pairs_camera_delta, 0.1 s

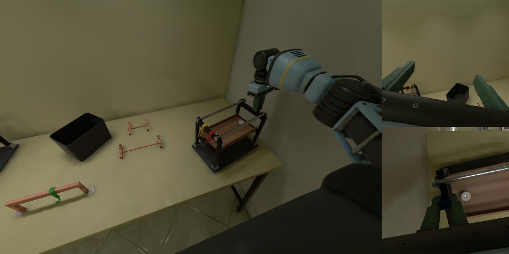R 305 -88 690, 10 80 59, -84 39 -38, 20. L -488 -44 77, -23 -63 75, 91 13 39, 110. Base. Head -20 44. Camera 638, 0 -72 -70

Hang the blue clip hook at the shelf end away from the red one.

R: position x=-1 y=+4 z=+3 rotation rx=-0.1 ry=+0.0 rz=+0.1 grip=-20 | L: position x=+0 y=+0 z=+0 | base forward=+0 left=+0 turn_left=+0.0
